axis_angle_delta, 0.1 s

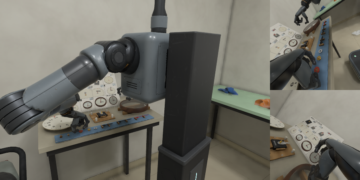R 488 -173 110, 41 12 -90, 86 27 43, 26, tips 17 17 107, 27 75 109, 6 44 75, -13 40 66. L 404 198 19, 0 0 -100, -38 93 0, 12, tips 17 -26 108, 26 -66 109, 6 -44 75, -13 -41 66. Base. Camera -386 534 483, 70 -66 -27, -68 -73 1

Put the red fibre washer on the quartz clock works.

right position: -0.1 0.0 0.1; rotation: 0.48 -0.83 0.27 0.1; gripper: 2.6; thumb: 0.0 0.0 0.0; index: 0.0 0.0 0.0; middle: 0.0 0.0 0.0; ring: 0.0 0.0 0.1
left position: -0.1 0.0 -0.3; rotation: 0.17 0.72 0.67 0.2; gripper: 0.7; thumb: 0.0 -0.4 0.0; index: 0.0 0.6 0.0; middle: 0.0 0.0 0.0; ring: 0.0 0.0 0.0
base: 0.0 0.0 0.0
